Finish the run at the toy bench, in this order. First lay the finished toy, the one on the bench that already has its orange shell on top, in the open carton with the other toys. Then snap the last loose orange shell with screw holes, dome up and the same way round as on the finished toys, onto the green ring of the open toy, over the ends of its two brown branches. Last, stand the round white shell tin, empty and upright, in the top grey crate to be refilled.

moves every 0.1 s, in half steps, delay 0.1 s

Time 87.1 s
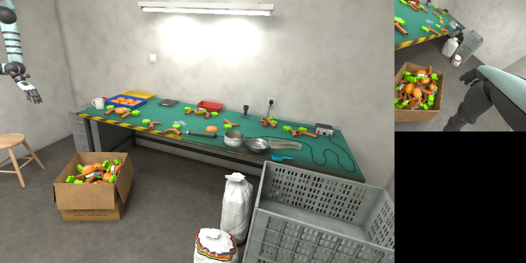C526 R215628623500600500593500463096t515488623i526605624m505606625r484606622l460602603e152588687

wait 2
Rr501490501l500498501
Rr504458494l505476507
Rr505437467l511447495
Rr503449447l512440467
Rr501478457l507462454
Rr500496479l501490466
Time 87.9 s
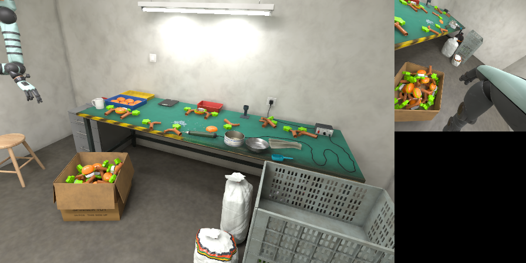C526 R215628623500600500593500463096t515488623i526605624m505606625r489540580l473540586e152588687

Rr500499493l499502485
Rr500500495l500501494
Rl500500496 B501499502
B504498508
B509496516
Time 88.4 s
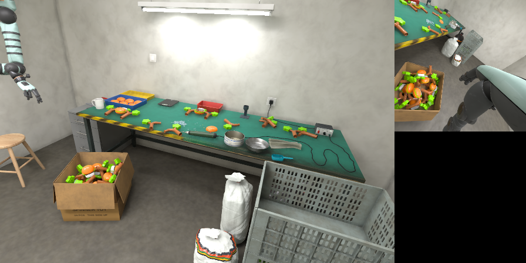C526 R216628623500600500593500464096t515488623i526605624m505606625r489540566l473538560e153588687

B514493524
B518490531
B522489538
B527487545
B531486552
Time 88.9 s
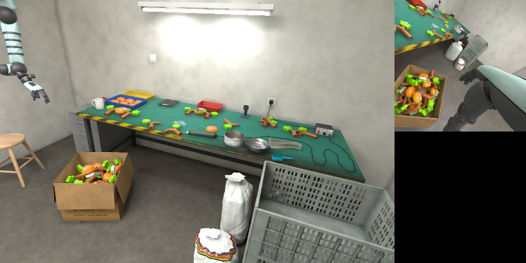C526 R232628624500600500597500474096t515488623i526605624m505606625r489540566l473538559e163588679

B534484558
B536483563
B539482568
B542481572
B544480576
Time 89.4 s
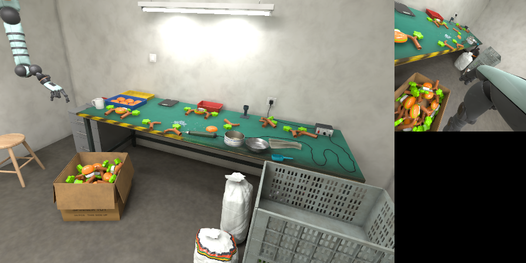C526 R261628630500600500600500495096t515488623i526605624m505606625r489540566l473538559e180588670

B546479579
B547479580
B548479582
B548479582
B548479582
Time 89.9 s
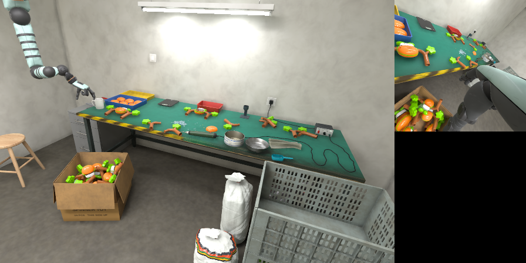C526 R300628649500600500597500525096t515488623i526605624m505606625r489540566l473538559e210588664

B547479581
B546479579
B544480576
B543481573
B540481569
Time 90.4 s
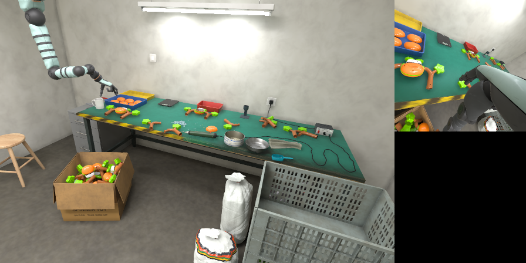C526 R333628683500600500583500556096t515488623i526605624m505606625r489540566l473538559e247588668

B537482564
B534484559
B531486554
B528487547
B523488540
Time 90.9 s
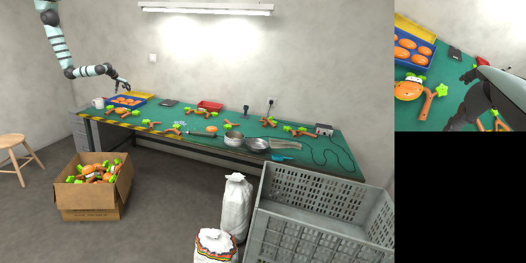C526 R348628709500600500569500572096t515488623i526605624m505606625r489540566l473538559e264588675

B519490533
B515493526
B510495518
B505497510
B501498504
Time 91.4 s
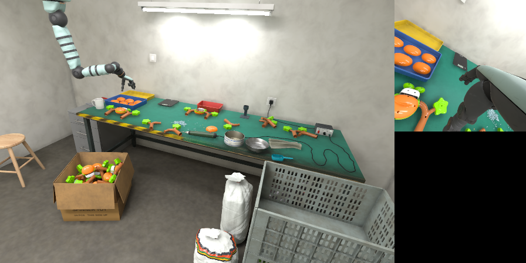C526 R353628725500600500560500580096t515488623i526605624m505606625r489540566l473538559e275588681

B499497506
B498492513
B497486521
B497481529
B496477536
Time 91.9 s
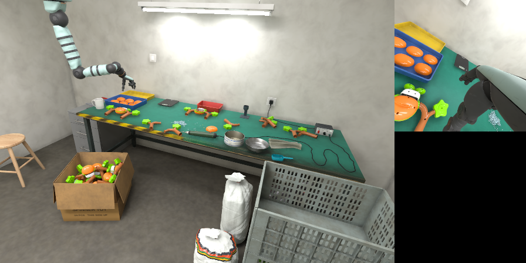C526 R354628727500600500556500583096t515488623i526605624m505606625r489540566l473538559e279588678

B495473543
B494469550
B493465556
B493462562
B493459567
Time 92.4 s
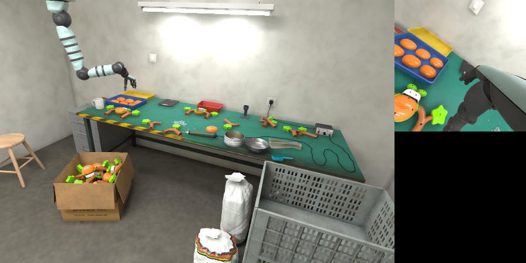C526 R356628732500600500540500592096t515488623i526605624m505606625r489540566l473538559e291588670

B493456571
B492453574
B492451577
B492450580
B492449581
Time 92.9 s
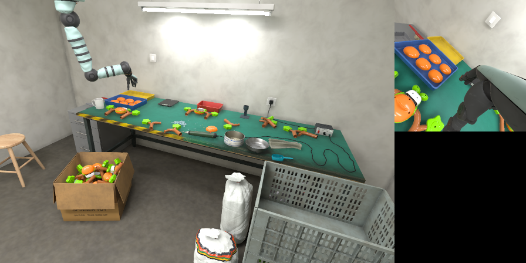C526 R357628741500600500512500599096t515488623i526605624m505606625r489540566l473538559e313588663

B492449582
B492449582
B492449582
B492450580
B492452577
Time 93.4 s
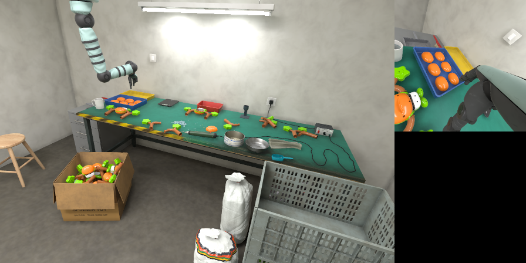C526 R355628751500600500481500598096t515488623i526605624m505606625r489540566l473538559e337588663

B492454574
B492455571
B493458567
B494461562
B494465557
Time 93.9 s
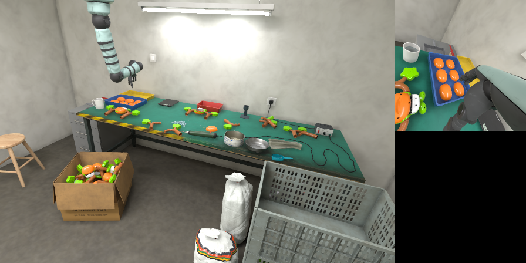C526 R351628758500600500455500589096t515488623i526605624m505606625r489540566l473538559e357588669

B494469550
B494473543
B495477537
B496482530
B497487522
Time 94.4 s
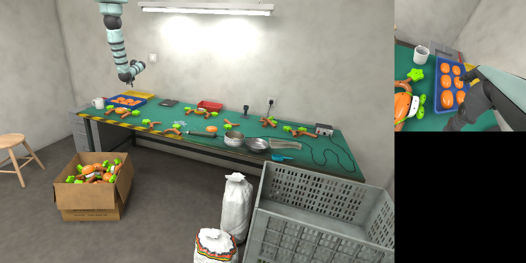C526 R347628762500600500440500580096t515488623i526605624m505606625r489540566l473538559e368588675

B498492514
B499496506
hold
hold
hold
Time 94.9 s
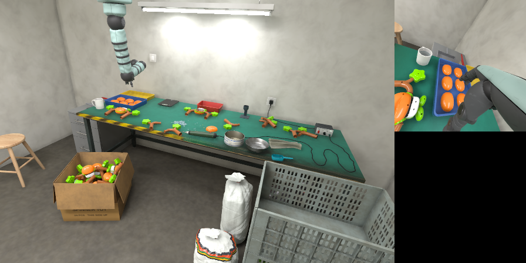C526 R346628763500600500438500578096t515488623i526605624m505606625r489540566l473538559e369588676

hold
R486532497500486500500t500503501i500498501m500497500
R471566493499474503500t500505501i500495501m500495500
R465582487501470502500m500495500
R470582486503472501500t500507502i500495501m500496500
R475584483504474499500t500501500i500500499m500499500
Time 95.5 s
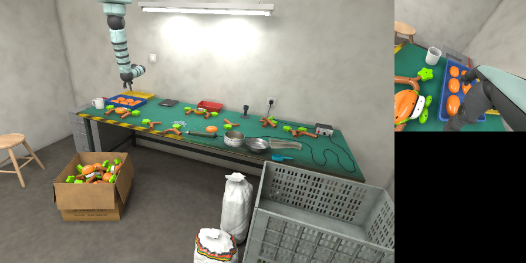C526 R340642761499600500424499565093t515493624i525600626m505601625r489540566l473538559e368589674

R481582482506476498500i500501500
R485578477505478497500t500498499
R489572476507480496500
R493562478507484496500t500499500
R496552479504488495500
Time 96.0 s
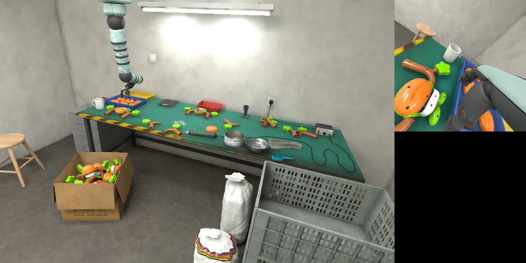C526 R336664756501600504412499548093t515493624i525601626m505601625r489540566l473538559e367589672

R498528489502492496500
hold
R501500502
R500500500
R497504499
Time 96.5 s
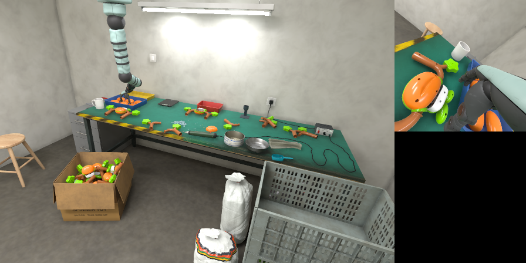C526 R336669754503600506410500544093t515493624i525601626m505601625r489540566l473538559e367589672

R487532492501498502500
R479560483501494502500
R484568482
R491560489
R496550491
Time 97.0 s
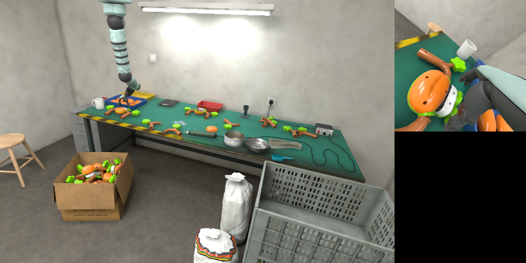C526 R332680751502600506409499541093t515493624i525601626m505601625r489540566l473538559e366589674

R497538492
R499522496
hold
R500500500
hold
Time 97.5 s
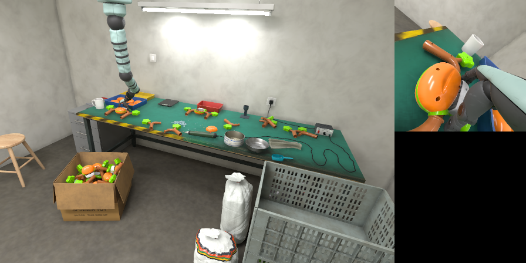C526 R332688749502600506409499542093t515493624i525601626m505601625r489540566l473538559e366588677

Rt500502500i500499500m500498500
Rt500506500i500495500m500495500
Rt500509500i499492500m500492500
Rt500510500i499490500m500490500
Rt500510500i499490500m500489500
Rt500499500i500495500m500490500
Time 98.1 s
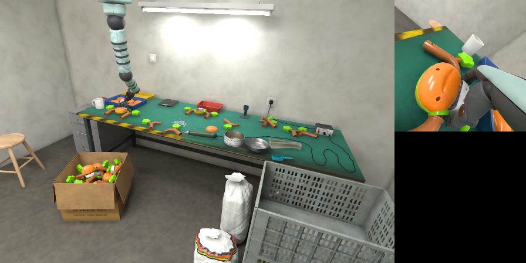C526 R332688749502600506409499541073t515503624i525591626m505589625r489540566l473538559e366588677

Rt500510501i500497501m500498500r500500499l500500499
Rt501523499i500493500m500496499r500500497l500500497
Rt502534497i499488500m500493499
Rt503529497i499486500m500490498r500500497
Rt503529496i499481500m500485498r500500497l500500498
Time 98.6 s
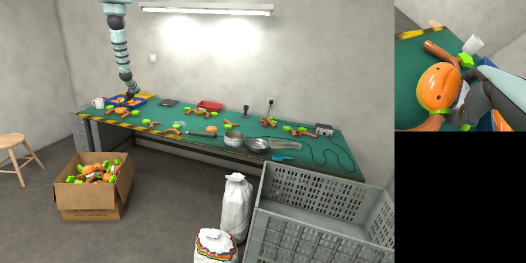C526 R332688749502600506409499541068t514507625i525592625m505588625r489540563l473538557e366588677

Rr500500497l500500498
Rr500500497l500500498
Rm500486498r500501497l500501498
R498496501
R494476502499500503500t504529496r500501498l500501498
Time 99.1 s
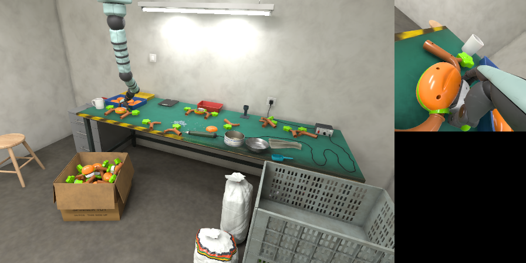C526 R332688749502600506409499542068t514507624i525592625m505587625r489540559l473538554e366588677

R489452505499500506500
R489432502499500506500
R487420499m500487498r500501499l500501498
R478412488497498499500
R464412481498496497500
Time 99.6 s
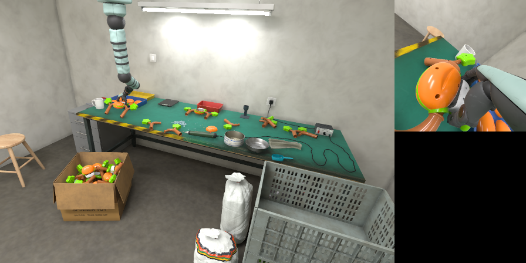C526 R329672749499600506409497541067t515507624i525592625m505587625r488542557l472540551e366589671

R438432471499496496500r500501499
R414456468498494494500
R402478464497494495500
R401494462499494498500
R404504453499492498500
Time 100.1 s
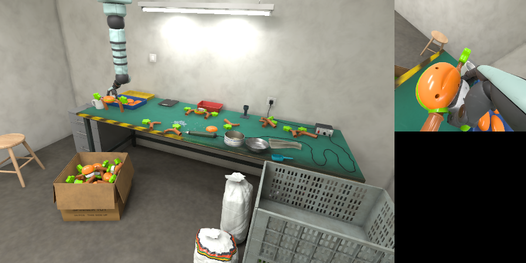C526 R306659740504600504407502536067t515507624i525592625m505587625r488543556l472540551e363590662

R407506449499492498500
R410508442499494498500
R416508433499494498500
R423508426501492497500
R428506423501492497500
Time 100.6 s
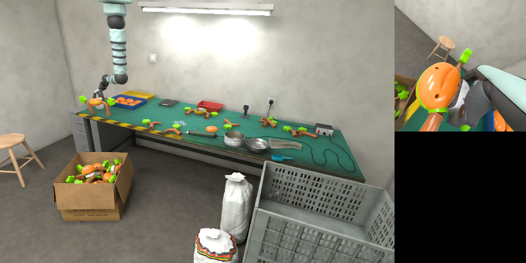C526 R282661723507600504405505530067t515507624i525592625m505587625r488543556l472540551e362590660

R435508416501492497500
R440508412502492499500
R448506405502492499500
R455506403502494499500
R462506398501494497500
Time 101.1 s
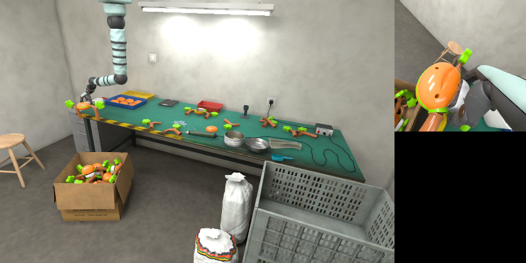C526 R266663698509599506403507523067t515507624i525592625m505587625r488543556l472540551e362590659

R471506397501492497500
R479504394503492498500
R489504392504492499500
R497502392503492501500
R504502392503492501500
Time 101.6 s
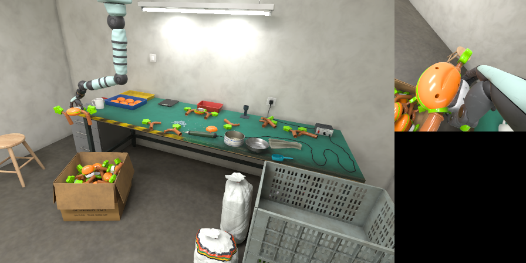C526 R262664672510599510402509517067t515507624i525592625m505587625r488543556l472540551e363590657

R514502393504490499500
R522502395504490499500
R531500398504492499500
R541500399504492499500
R551498402504492502500
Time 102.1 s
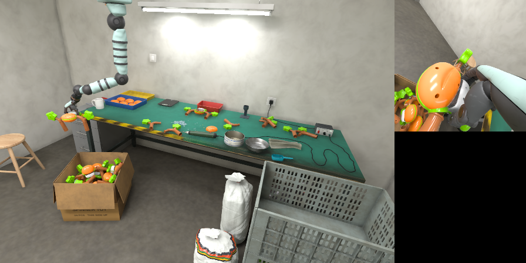C526 R267665643509598515401508510067t515507624i525592625m505587625r488543556l472540551e364590657

R557498408504490502500
R566496414505490504500
R572494420505490504500t501529496
R578496423505490504500
R578500425503492505500
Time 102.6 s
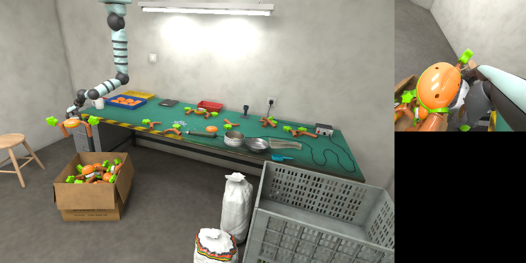C526 R287664618503598521400503500067t514507624i525592625m505587625r488543556l472540551e365590658

R569508419504492507500
R556518413504492507500
R532526403503494505500
R510534402
R493534402498498501500t504529496
